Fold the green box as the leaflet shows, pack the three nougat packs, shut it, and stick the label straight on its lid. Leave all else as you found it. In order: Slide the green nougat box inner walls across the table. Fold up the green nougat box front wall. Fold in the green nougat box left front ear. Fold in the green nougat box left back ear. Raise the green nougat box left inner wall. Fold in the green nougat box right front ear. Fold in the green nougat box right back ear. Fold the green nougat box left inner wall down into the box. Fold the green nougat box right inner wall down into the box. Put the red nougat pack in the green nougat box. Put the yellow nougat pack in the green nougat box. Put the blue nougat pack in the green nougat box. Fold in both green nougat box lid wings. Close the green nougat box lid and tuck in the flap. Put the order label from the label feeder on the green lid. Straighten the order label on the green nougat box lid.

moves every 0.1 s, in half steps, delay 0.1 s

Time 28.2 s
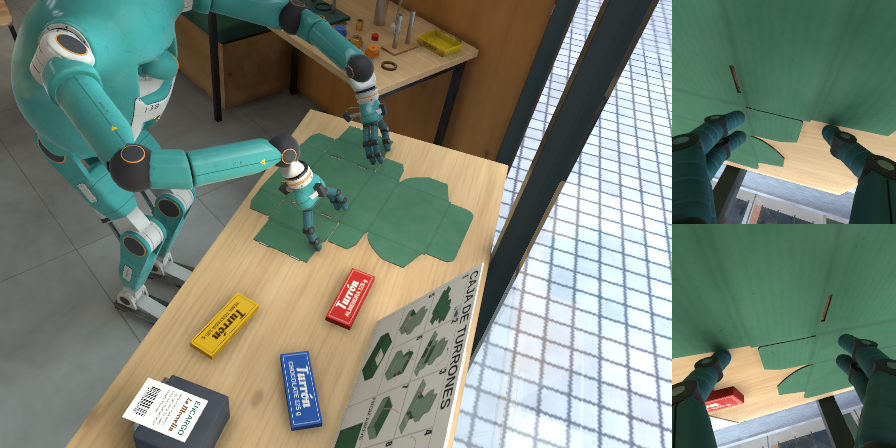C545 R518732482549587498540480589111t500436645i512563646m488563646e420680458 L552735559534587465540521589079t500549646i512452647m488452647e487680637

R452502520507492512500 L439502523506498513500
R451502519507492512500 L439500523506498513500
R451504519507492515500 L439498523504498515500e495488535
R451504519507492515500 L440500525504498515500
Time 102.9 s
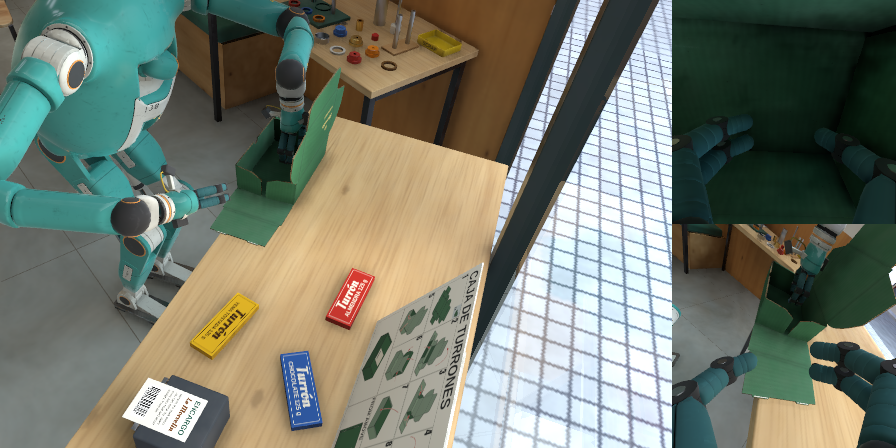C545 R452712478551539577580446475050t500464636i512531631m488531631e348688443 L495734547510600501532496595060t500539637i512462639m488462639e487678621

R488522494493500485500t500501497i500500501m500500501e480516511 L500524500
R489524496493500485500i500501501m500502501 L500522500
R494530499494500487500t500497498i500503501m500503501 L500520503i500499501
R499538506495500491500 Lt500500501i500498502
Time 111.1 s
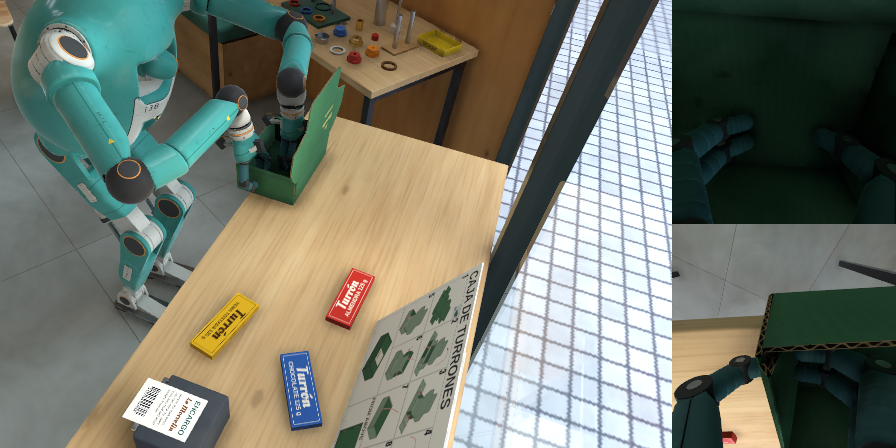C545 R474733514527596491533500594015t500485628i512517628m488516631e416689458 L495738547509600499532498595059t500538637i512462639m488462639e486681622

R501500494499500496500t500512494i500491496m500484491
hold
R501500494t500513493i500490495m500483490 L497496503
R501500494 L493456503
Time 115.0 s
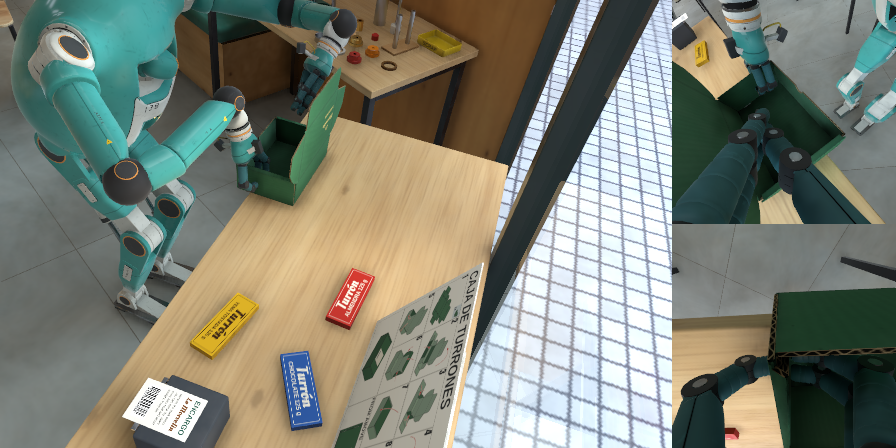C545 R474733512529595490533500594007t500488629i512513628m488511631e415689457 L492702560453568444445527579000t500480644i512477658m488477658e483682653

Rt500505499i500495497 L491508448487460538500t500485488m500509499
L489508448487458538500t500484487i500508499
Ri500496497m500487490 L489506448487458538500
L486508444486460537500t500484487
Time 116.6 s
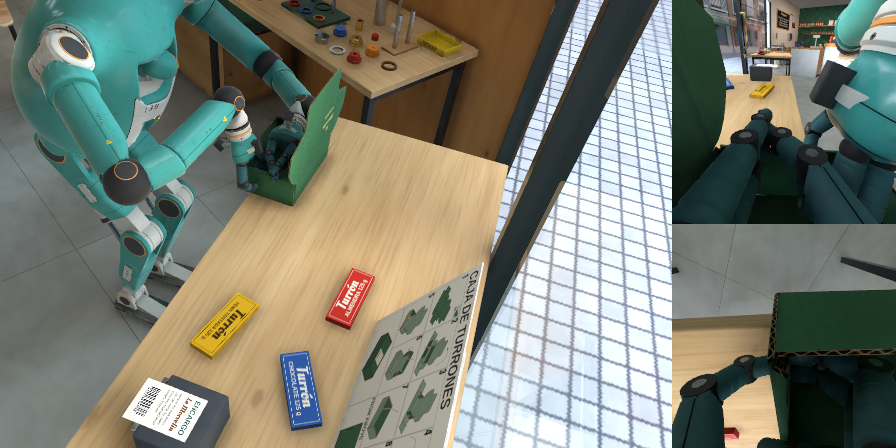C545 R474733512529595490533500594007t500487630i512512628m488511630e415689457 L479717510465516408407500536000t500483642i512479658m488479658e469716631

R500506500 L501530502i500507499m500506499
R500508500 L501538502t500483483i500506499m500507499
R500510500 L503548503t500484484m500508499
L504550505
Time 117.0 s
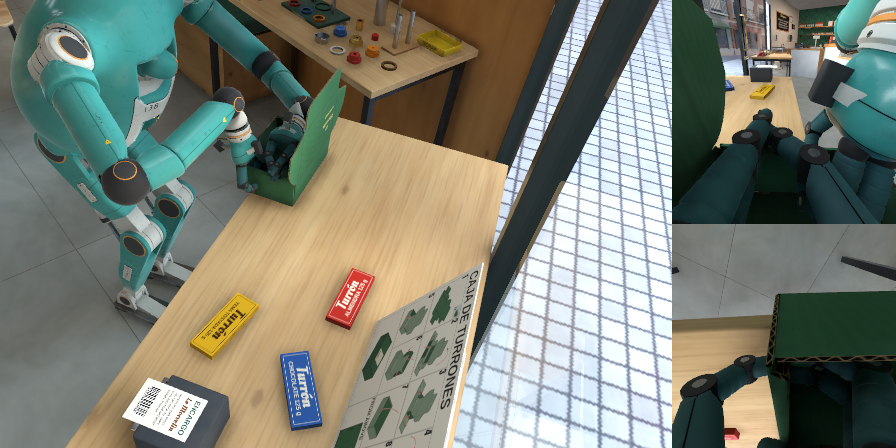C545 R473734512530595490533500594005t500488629i512511627m488509629e414689457 L479718510465515408407502536000t500483642i512480657m488481657e468717630

R500506500 L503548503t500480480m500510499
Lt500481483m500512498
Lt500482483m500513497
Lm500513497
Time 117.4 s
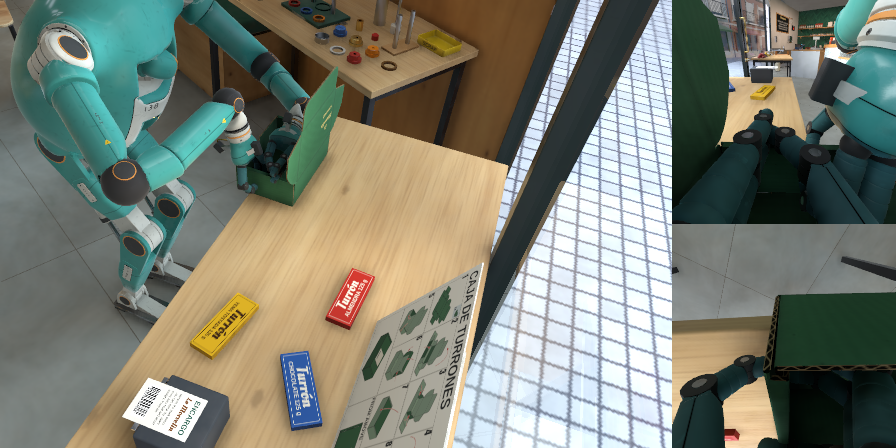C545 R473734512530595490533500594005t500488630i512511627m488509629e414690457 L479719510465514407407504536000t500484642i512480657m488481657e467718630

Lm500514497
Lm500515497
Rt500510496i500495498m500487491 L504518512m500516497
Rt500513493i500493496m500485489 L509476524511500507500t500482483m500517496
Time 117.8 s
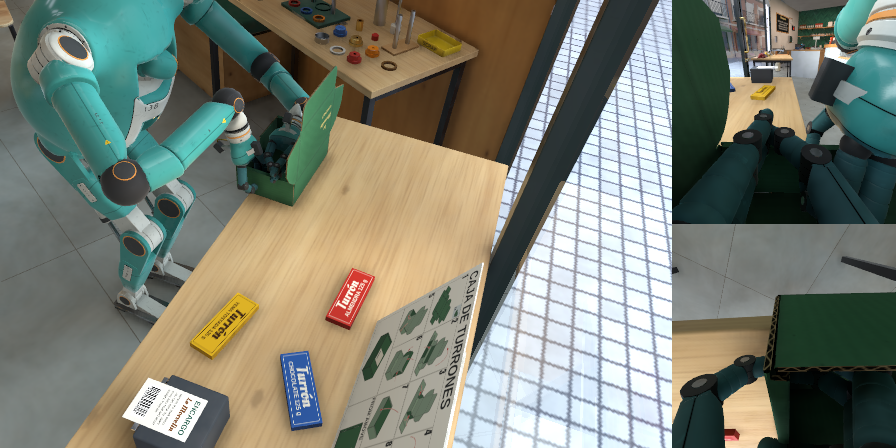C545 R473734512530595490533500594005t500488630i512511627m488509629e414690457 L479718510465514407407504536000t500484641i512480657m488483657e467718630

Rm500484489 L515448547512500506500
Ri500493496 L520436576511500501500m500509498e532446572
R510502497 L521450593513500497500t500482484m500501500
R525504493t500513493 L523464599515502496500t500479481
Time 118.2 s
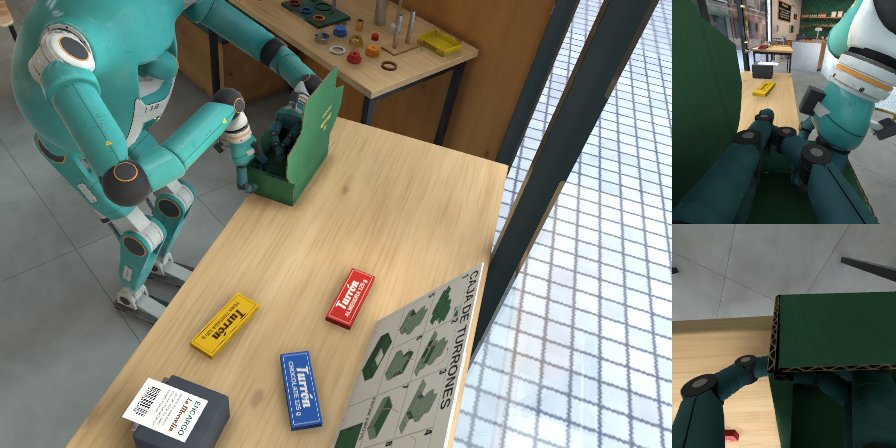C545 R474734512529595490533500594005t500488629i512510626m488509629e414690457 L482709523466523409406500535000t500485641i512481657m488484657e473711640

R534504491 L531476599513502497500t500481483m500501500
R535504490 L544484596509500498500t500482484m500504500
R537504488 L559498589t500483484
R537504488 L573510578498500501500t500482483
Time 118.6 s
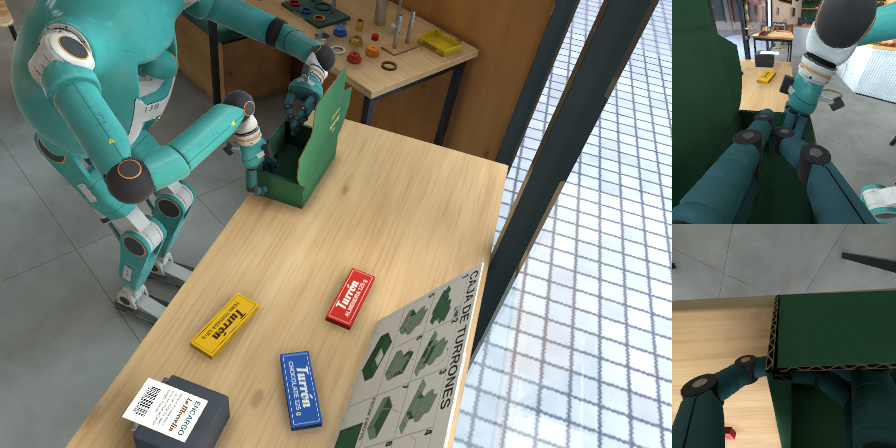C545 R480734510529595490533500594005t500488629i512510626m488510629e416689458 L490705544467531411406499535000t500483641i512481657m488481657e474703657

R537504488500500500500 L572528573490500503500t500480481e485512520
R538504490 L559548573482500507500t500482483
R528504493 L537556555482500507500t500480481
L514550524t500483484
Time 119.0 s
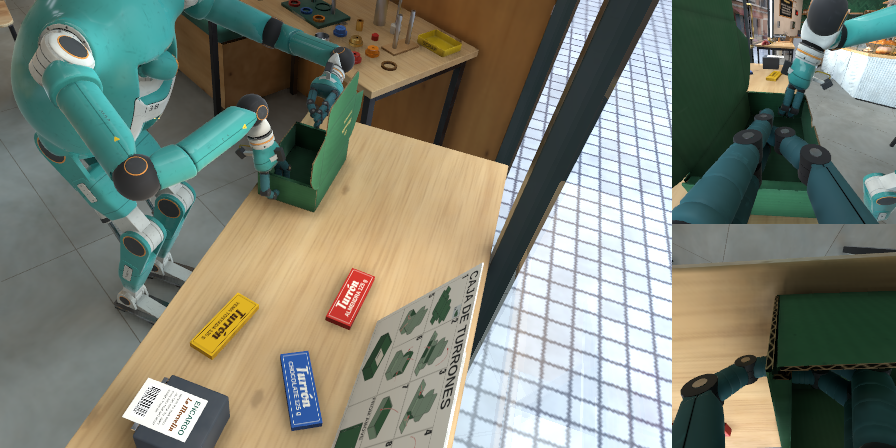C545 R488734508529595490533500594005t500488629i512510626m488510629e419688460 L504711560466522409406499535000t500484641i512481657m488481657e470705662

R503504497 L503542503
L500538497
L499534498
L500536500
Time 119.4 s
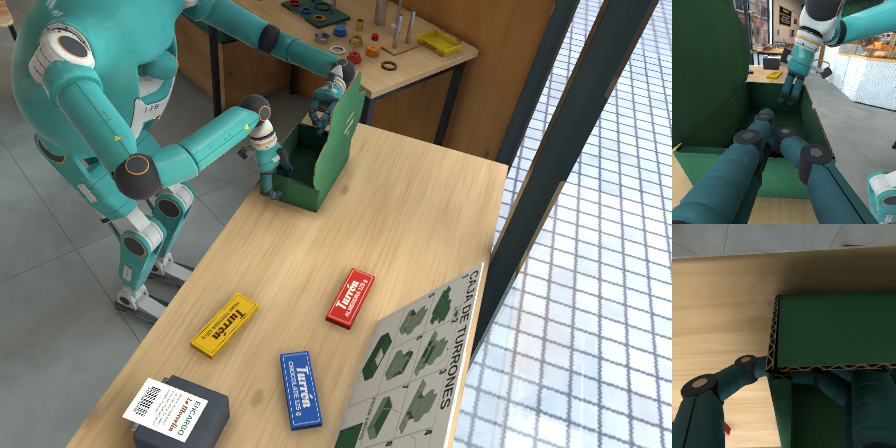C545 R489734508529595490533500594005t500488629i512510627m488510629e420688461 L504718561465518408407500535000t500484641i512481657m488482657e467710660

L500540500t500480481m500506499
Lt500482484m500507499
L498522501t500482483
L500496503t500483484m500508498
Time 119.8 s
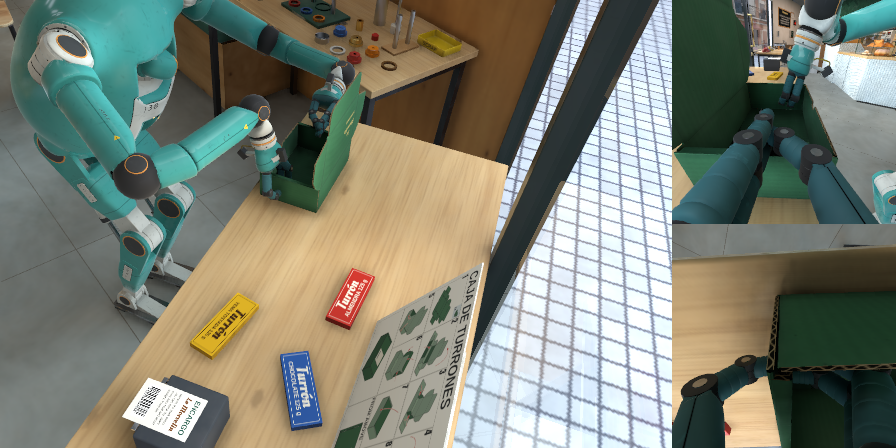C545 R489734508529595490533500594005t500489629i512510627m488510629e420688461 L504718561466518408406503535000t500484641i512481657m488482657e467711660

L505468509508502501500t500482483m500509498
L513438520512504493500t500482485m500510498e526446520
L523432535523508481500t500482484m500505499
L531448555535512470500
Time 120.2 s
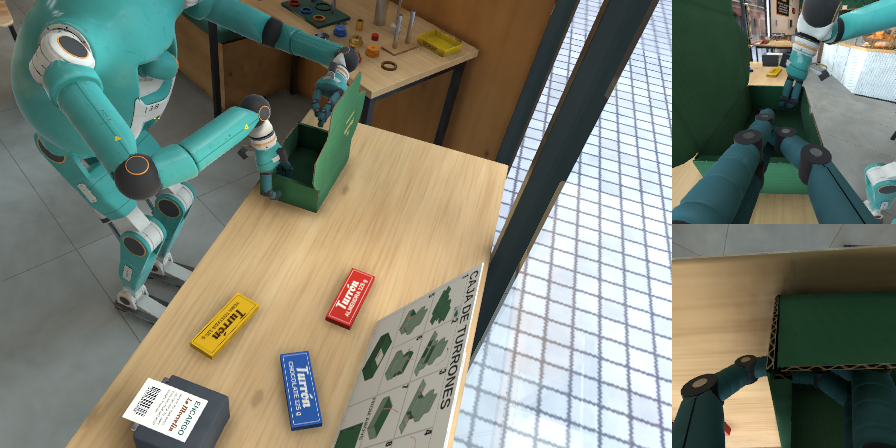C545 R489734508529595490533500594005t500488629i512510627m488510629e420688461 L506710564465527410407503537000t500484641i512482657m488483657e469705663

L537462562539516466500t500481483
L538466567541516465500t500482484m500504500
L538468567541516462500t500482483
L537470565543516461500t500480481
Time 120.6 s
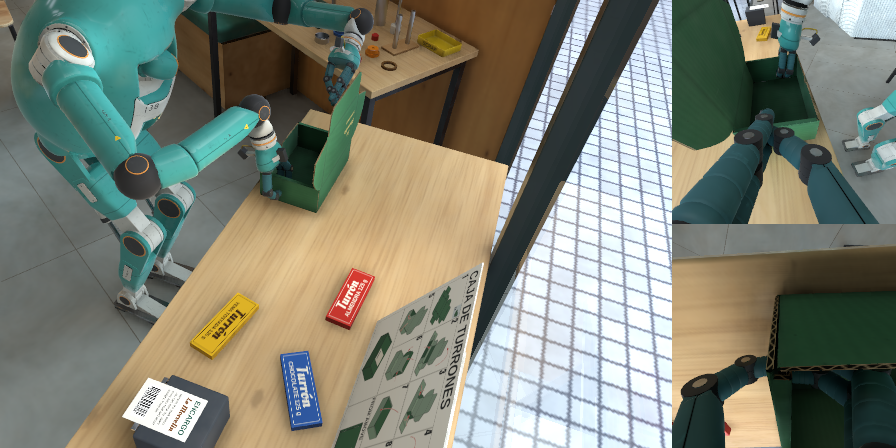C545 R489734508529595490533500594005t500488629i512510627m488510629e420688461 L514703578467560427414514550000t500483641i512481657m488482657e477687666

L537470562542516463500t500483484
L537470562542516463500t500480481
L528478547531512472500t500483485
L512490521514504486500
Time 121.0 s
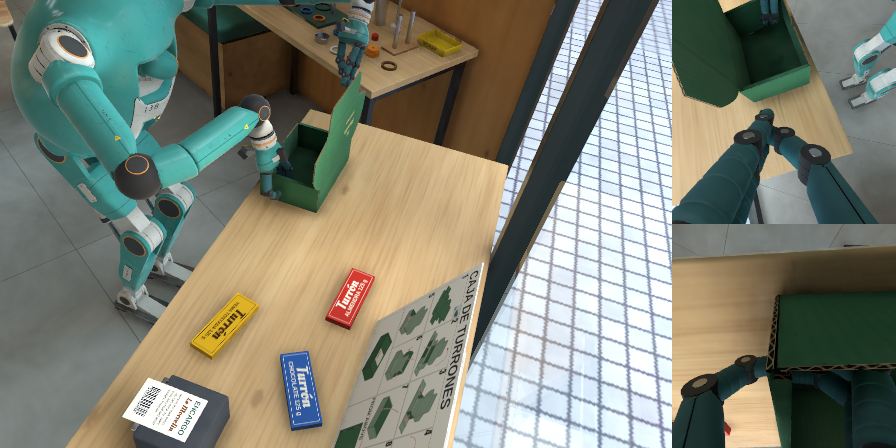C545 R489734508529595490533500594005t500489629i512510627m488510629e420688461 L523697593480585452426519565000t500483641i512481657m488482657e480672665

hold
Lt500483484
Lt500480481
Lt500483484
Lt500483484
L502504499
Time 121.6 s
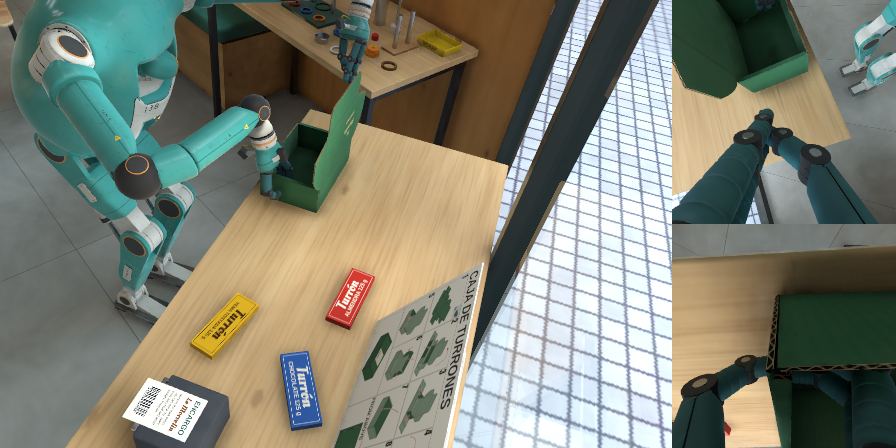C545 R489734508529595490533500594005t500488629i512510626m488510629e420688461 L523696594482588455427519566000t500482640i512481657m488481657e480669666

Lt500484486
L502502499
hold
hold
Lt500484485
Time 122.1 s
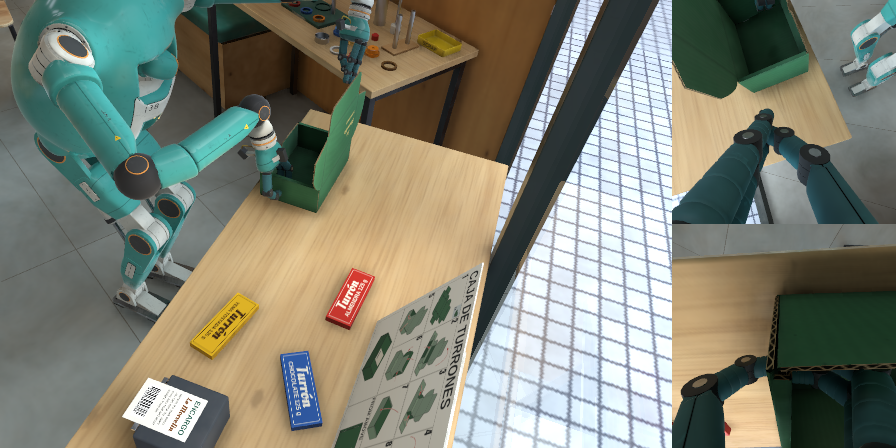C545 R489734508529595490533500594005t500488629i512510626m488510629e420688461 L524696594482588455427519566000t500483641i512481657m488481657e480669665

Lt500483485 B502496503
Lt500480482 B506491508
Lt500483484 B510484513
Lt500484485 B514479518
Lt500484485 B517474522
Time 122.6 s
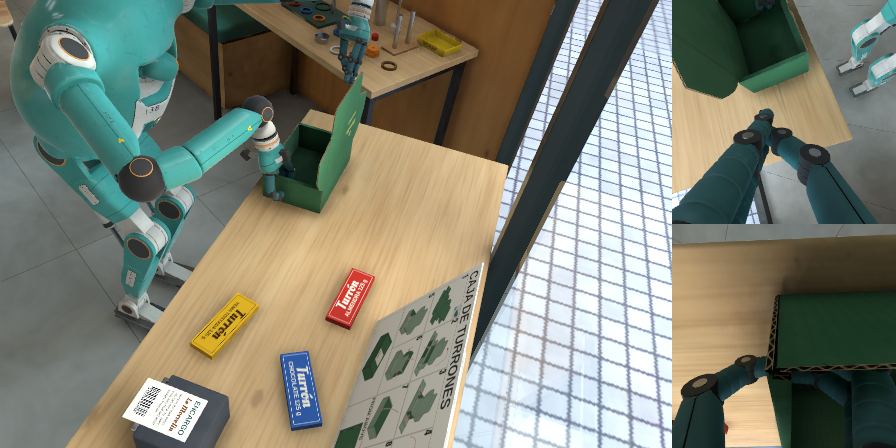C545 R491734506529595491531500595005t500489629i512510626m488510629e423688458 L524696594483587454426519564000t500482641i512481657m488481657e480669664

Lt500483485 B519470525
B521467527
B522466529
Lt500482484 B523466529
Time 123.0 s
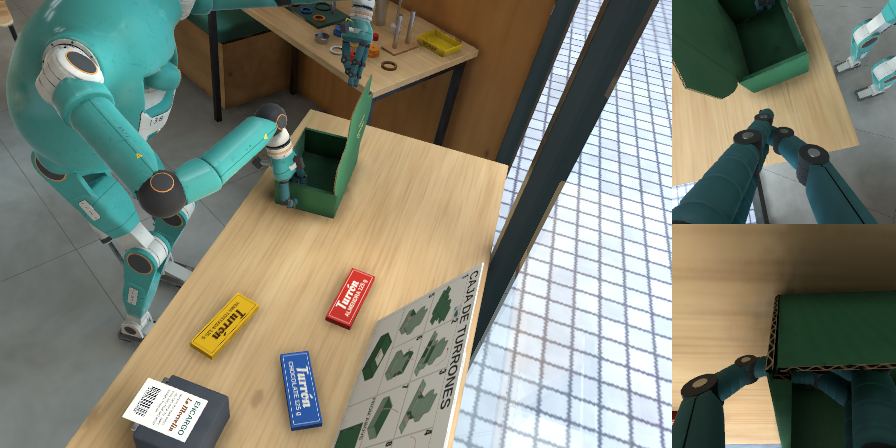C545 R500734501530595493524500597005t500489629i512510627m488510629e436688448 L527696590487587453421519558000t500482641i512481657m488481657e477669657

B523466529
Lt500484486m500505499 B521467528
Lt500481483 B519470525
Lt500484486 B517474522
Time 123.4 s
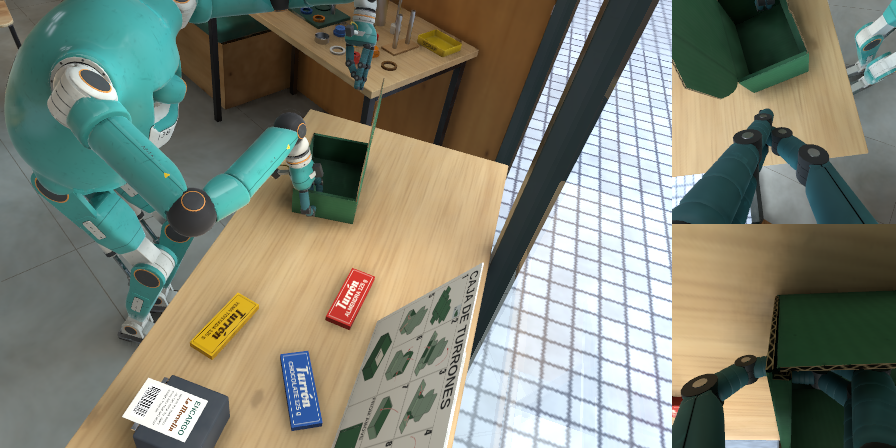C545 R511734496531595496515500599005t500489629i512510626m488510629e452688437 L530697587491588453416519551000t500482641i512480657m488481657e474669649

Lt500485487m500502500 B514479518
Lt500484486m500501500 B510484514
Lt500482484i500504499m500501500 B506490509
Lt500484486
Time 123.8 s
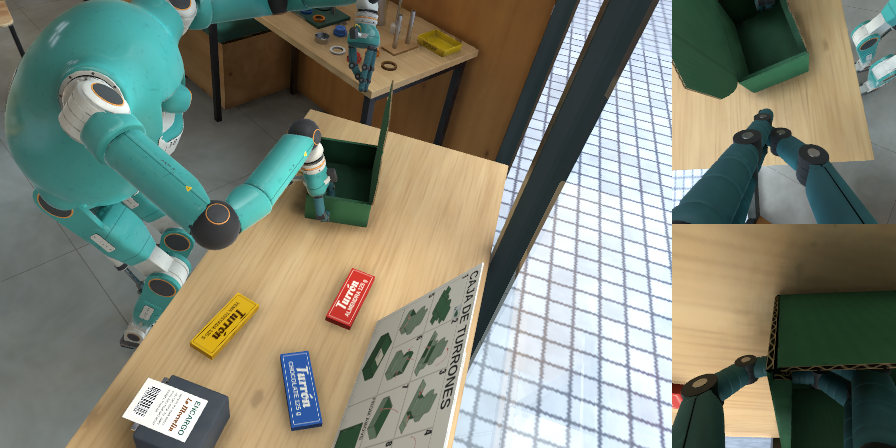C545 R519734492531595497510500600005t500489629i512510626m488510629e463688431 L532697585493588452414519547000t500482641i512480657m488480658e473669644

Lt500484488
Li500505499m500502500
Li500505499
Lt500485489i500505498
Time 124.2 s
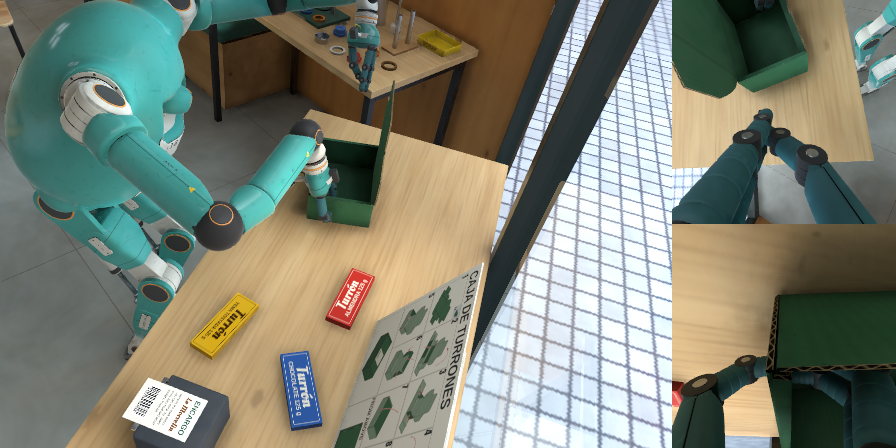C545 R519734492531595497509500600005t500488629i512510626m488510629e464688430 L532697585494588452413519546000t500481641i512480657m488479658e473669644

Lt500485488i500505498m500505499
Lt500485488i500505497
R500504500 Lt500486489i500506498m500504500
Lt500488490i500501499m500506499
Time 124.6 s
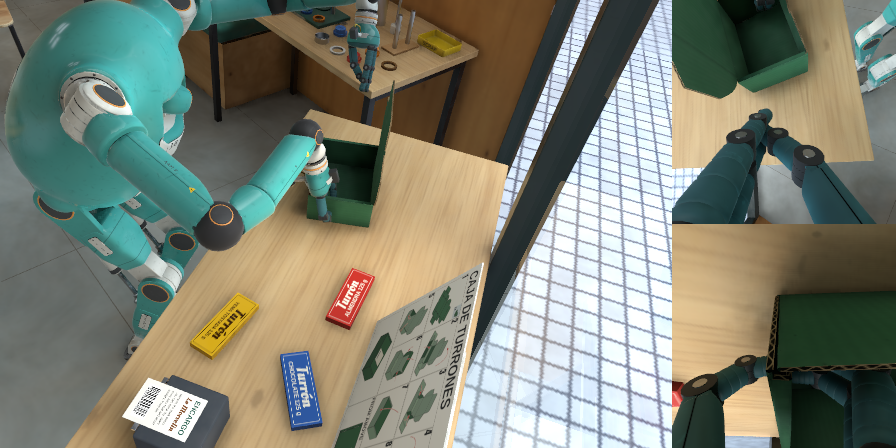C545 R519734492531595497509500600005t500488629i512510626m488510629e464688430 L532697585494588452413519546000t500479641i512480657m488478657e473669644

Lt500487489i500504499m500508499
R500500500t500511493i500494497m500487492 Lt500489490i500503500m500507499
Rt500506502i500498502m500491500 Lt500486487i500505500m500507499
Rt500485515i500521519m500514516 Lt500490491i500503500
Rt500454520i500547523m500544521 Lt500488490i500503500m500508499
Rt500446514i500558515m500559514 Lt500489490i500504500
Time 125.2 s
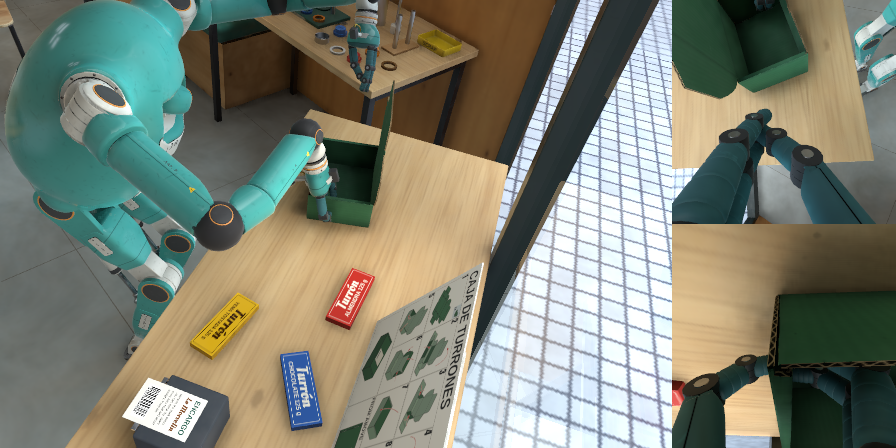C545 R519733492531595497509500600008t500487634i512513632m488510634e464688430 L532696585494588452413519546000t500478640i512479657m488478657e473669644

Rt500454502i500542503m500548503 Lt500491491i500503501
Lt500489490
Rt500487497i500513497m500513497 Lt500486487i500503500
Ri500511496 Lt500490490
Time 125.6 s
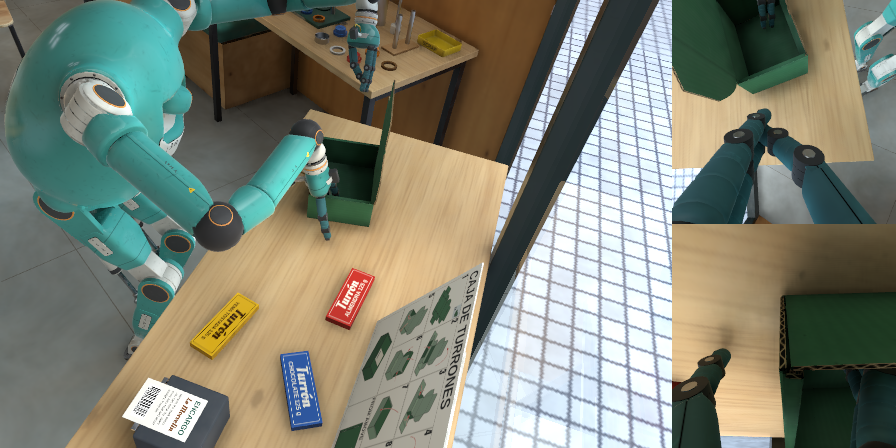C545 R519734492531595498509499600119t500431647i512568648m488568648e463688430 L532697585494588452413519546000t500479640i512478658m488479657e473670644

Ri500507498 Lt500488489
Rt500498499i500501500 Lt500494494i500502500m500505500
Lt500509504i500489500m500491501
Rt500500499i500497501 Lt500542515i500472498m500475499
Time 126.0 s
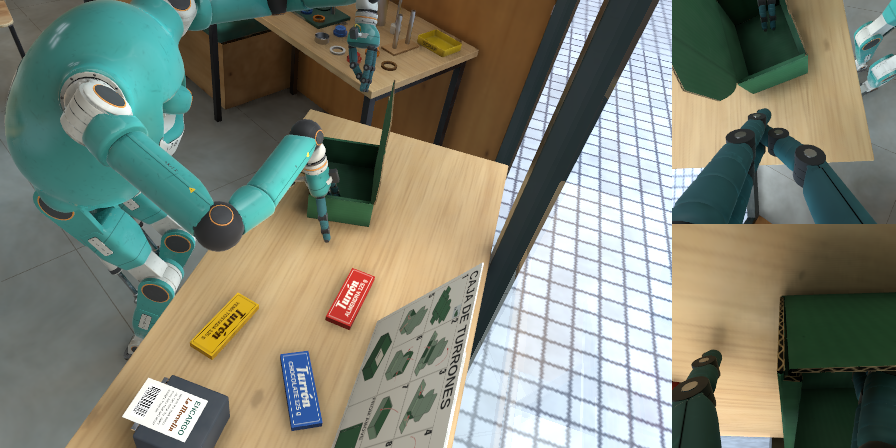C545 R519734492531595497509500600126t500425646i512577646m488574647e464688430 L532696585494588452413519546000t500479640i512478658m488479657e473669644

Lt500576512i500451491m500453492
Lt500587500i500452489m500454490
Lt500561492i500468491m500470492
Lt500533490i500481493m500483494
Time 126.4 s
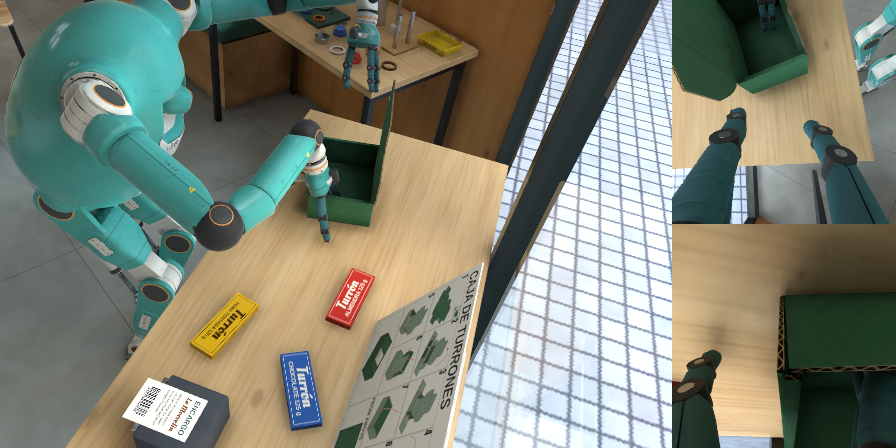C545 R519734492531595497509500600126t500425645i512574647m488574647e464688430 L532697585494588452413519546085t500545655i512444655m488442654e473669644

Li500485494
Lt500504498i500487494
R499486493500500503500
R500446474502502512500 Lt500499500
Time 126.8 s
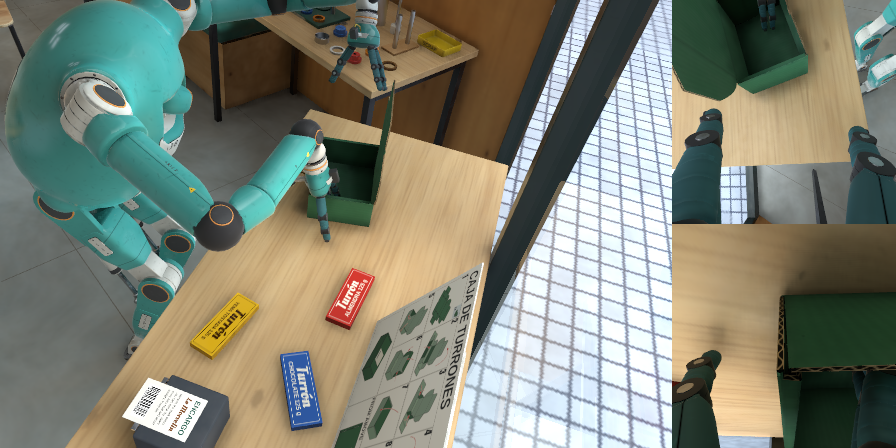C545 R519734492531595497509500600126t500425645i512574647m488574647e464688430 L532697585494588452413519546126t500577645i512426648m488425648e473669644

R499412457502502519500
R497404451502502524500 Lm500500499
R499420444503504526500e503434482 Li500497497
R506456434503504526500e497444480 Lt500499500m500500499
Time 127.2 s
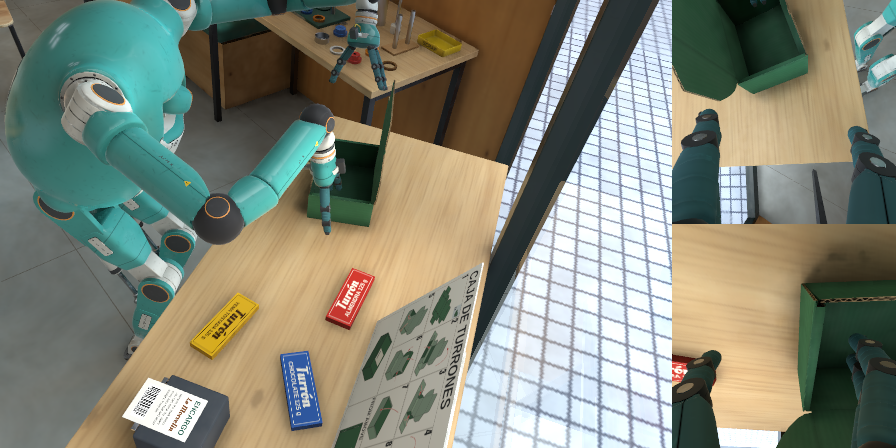C545 R519719485519598498510500599126t500425645i512574647m488574647e464679427 L532696585494588452413519546126t500576645i512424648m488425648e473669644

R508494437502502524500e493474485 Li500497498m500500499
R505522465e495502494 Li500496497
R501534492e496514498 Li500496497
R500534503 Li500495497
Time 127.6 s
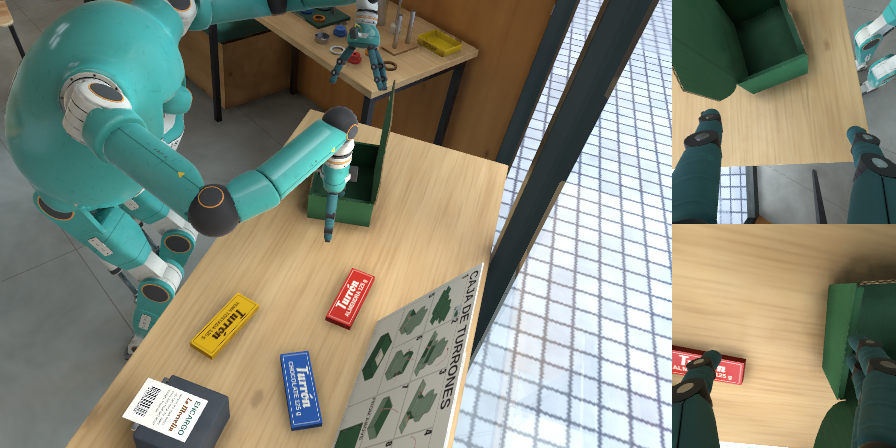C545 R519715473504600500512500599126t500425645i512574647m488574647e463672424 L532697585494588452413519546126t500575645i512426648m488426647e473670644

R498532501
R498542501
R500546503m500499500
R499544506i500497502
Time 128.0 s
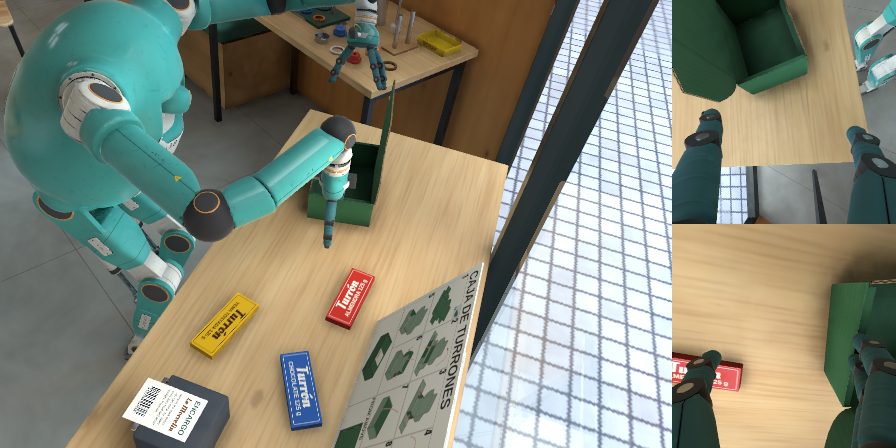C545 R519718473505600504512496599126t500425645i512577645m488576646e462674422 L532696584494588452413519546126t500575645i512427649m488426647e473669643

R499528506i500495502m500496501
R498500504i500495503
R494468502i500495503m500495502
R479434493i500495503e506452498
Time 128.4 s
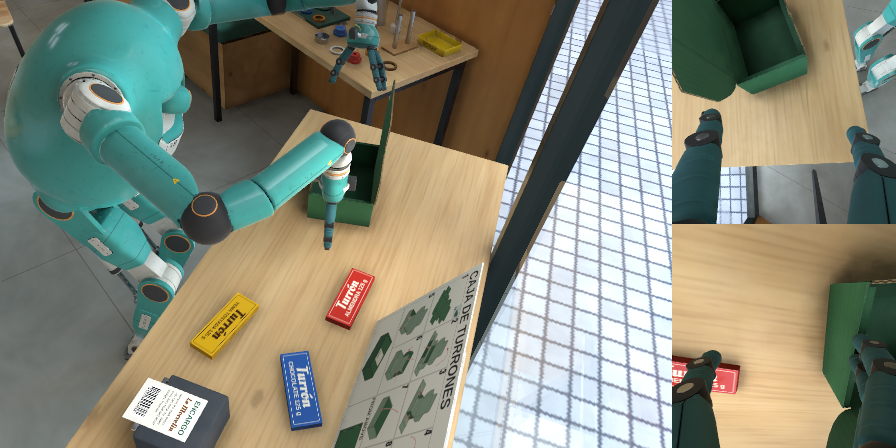C545 R519718473505600505511494599126t500425645i512576645m488575646e461675422 L532697585494588452413519546126t500575645i512427649m488426647e473670644

R473424489i500498501m500499501e496436485
R481456492i500501500m500501500
R495488497i500502499
hold
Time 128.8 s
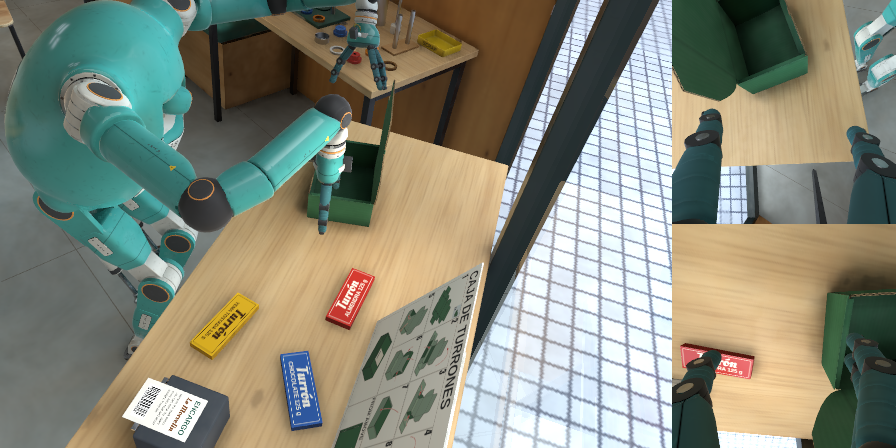C545 R515706472505600500512499599126t500425645i512572648m488573647e461665420 L532696585494588452413519546126t500575645i512427649m488426647e473670644

Ri500501499m500501500
hold
R500500500500502500500t500503501i500498500m500498500 Lt500497500i500502498m500503500
R498500494501526502500t500512501i500489500m500489500 L498498501502512496500t500489500i500510498m500511500
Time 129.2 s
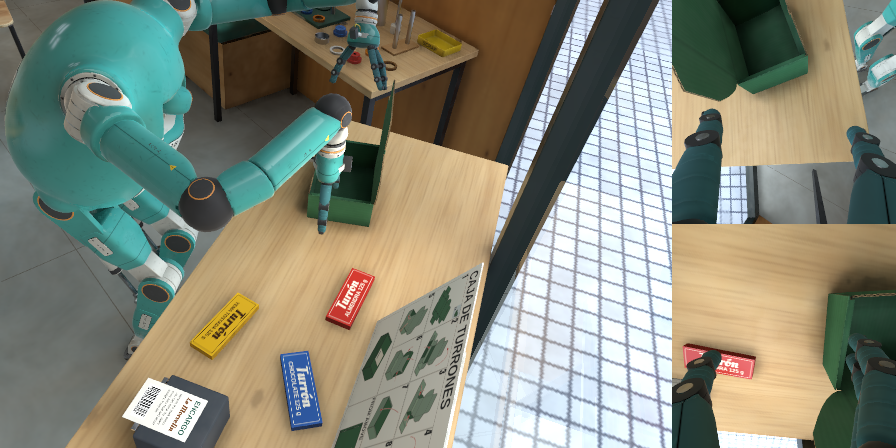C545 R515706471504600500512500599126t500425645i512574647m488574647e461665420 L532696585494588452413519546126t500575645i512426649m488426647e473670644

R496500488501554502500t500513501i500489500m500489500 L498496501504526492500t500488500i500512498m500512500
R493498482501568502500t500511499i500490499m500490499 L498494501505534491500t500489500m500511500
R492498481501572502500t500507499i500490499m500490499 L498494504505536491500t500492500i500508499m500511500
R492498481501572502500t500505499i500490499m500490499 L497492503507536489500t500494500i500511500m500511500
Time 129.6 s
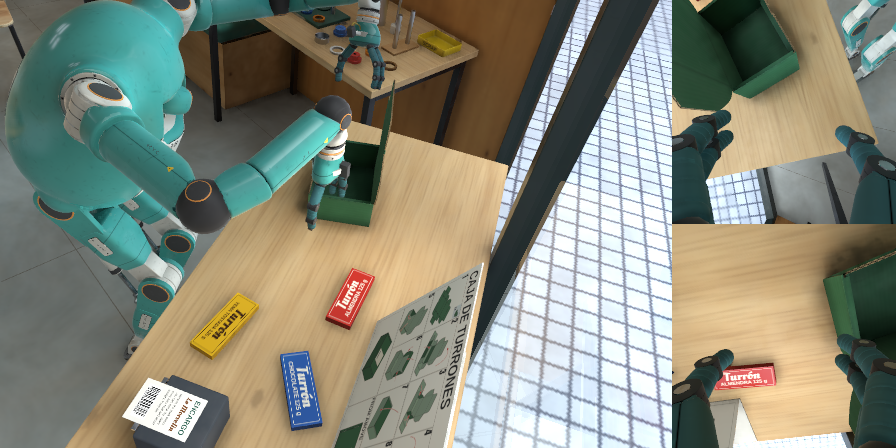C545 R514706469503600499549499587105t500439646i512561647m488561647e460665419 L532695585489589456425522562106t500562646i512439647m488440647e475669642

R493500482501574502500t500505500i500496500m500496500 L497494503507536489500t500495500i500511500m500511500
R493498482501574502500e488494489 L497494503507536489500t500494500i500511500m500511500
R492498481501572502500t500502501i500494500m500494500e487492487 L497494503507536492500t500493500i500511500m500511500e507476489
R494498479500572500500t500497500i500498500m500498500 L498492504505536491500t500492500i500511500m500511500e508464494
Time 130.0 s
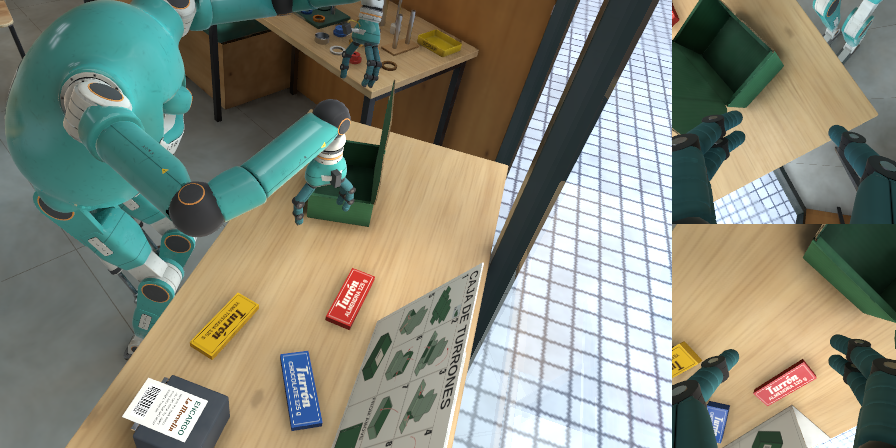C545 R513705465501600499587499548094t500444646i512555647m488555647e458665417 L531694586485592463446524581086t500555646i512451647m488453647e477667638

R497502477501572502500t500502500i500498500m500498500 L498492504507536489500t500492500i500512500m500512500e503468495
R510508464501572502500t500515500i500490501m500490501 L497492503507536489500t500492500i500512500m500512500e505474493
R526516443500570500500t500502500i500499500m500499500 L497492503505536491500t500491500i500512500m500512500e505474493
R545532422500556500500t500499500i500502500m500502500 L497496503505536491500t500491500i500512500m500512500e503478495
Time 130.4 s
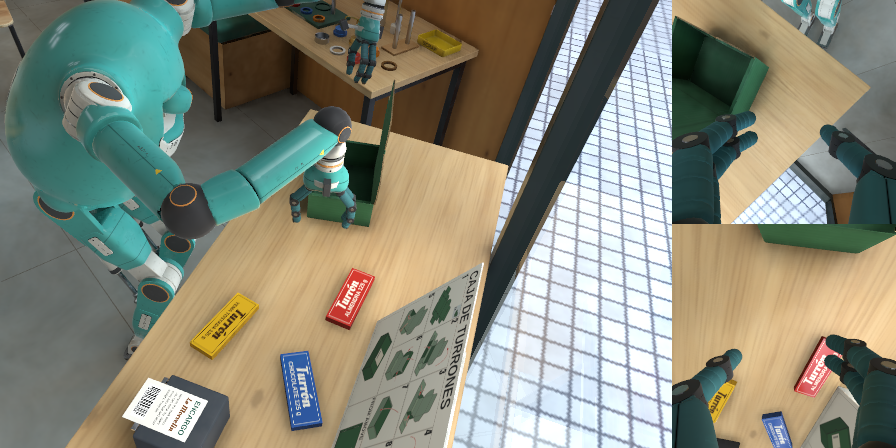C545 R513707458500600500600500497080t500451646i512548647m488548647e455664415 L531692587482594471472523593063t500545646i512465647m488466647e479660637

R565536409502540499500 L498490501506536488500t500490500i500507500m500506500
R573546400500532500500 L497494503507536489500t500488500i500506500m500506500e502478496
R575548401499528498500 L497496503505534491500t500488500i500504500m500503500
R550532431499518498500 L497492503505534491500t500498499i500503499m500503499e500482497
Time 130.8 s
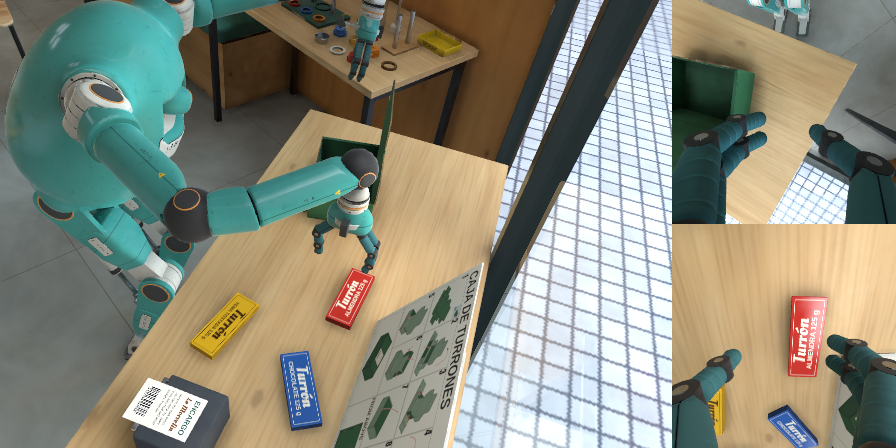C545 R527715438500600501594501466089t500446646i512552647m488552647e456667415 L530691588482596480500520598041t500533646i512474647m488475647e479656636

R521510472 L497490503507536489500t500491498i500509498m500508498e499480496
L495492504507536489500t500497500i500501500m500501500e497476500
L495494504505536491500t500489498i500506499m500506499e496478501
L495496504505536491500t500498501i500497501m500496501
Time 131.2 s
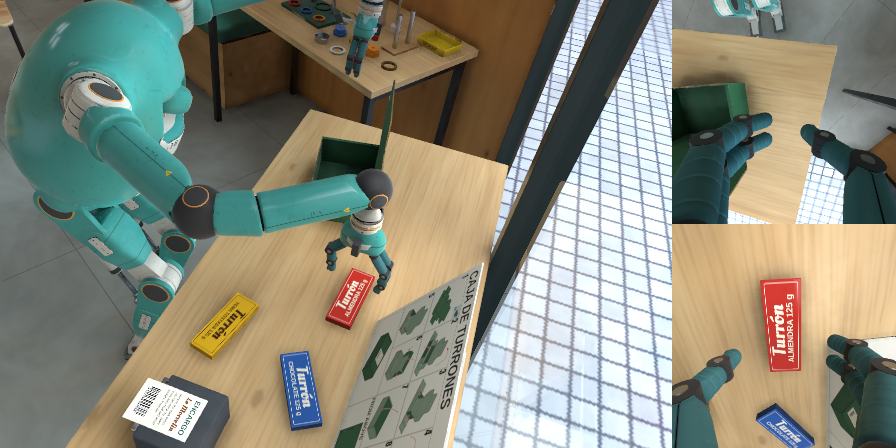C545 R532718432500600500592500461089t500446646i512552647m488552647e459668418 L529690589485598488527516595029t500525645i512480646m488480646e479651635

L497490503504536489500
L495498504507536489500
L497492503507536489500t500501500m500498500e495484504
L497492503505536491500e492478506
